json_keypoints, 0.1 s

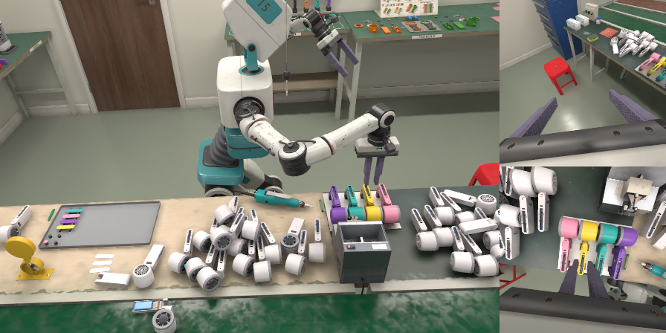R 451 -428 869, 0 0 -100, -100 4 0, 22. L 492 111 1045, 60 -38 -71, -54 -84 0, 128. Base. Camera 52 -1443 1752, -1 79 -61, 100 -4 -6
{"right": {"points": [450.9, -428.3, 988.8, 472.4, -428.8, 868.9, 430.6, -427.2, 868.7]}, "left": {"points": [420.9, 157.3, 1129.8, 452.5, 48.9, 1045.3, 532.3, 173.5, 1044.9]}, "base": [0.0, 0.0, 0.000]}

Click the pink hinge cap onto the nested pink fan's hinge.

{"right": {"points": [451.1, -428.7, 988.2, 472.3, -429.2, 868.3, 431.0, -427.6, 868.2]}, "left": {"points": [420.9, 157.3, 1129.7, 452.5, 48.9, 1045.3, 532.3, 173.5, 1044.8]}, "base": [-2.6, 0.0, 0.000]}
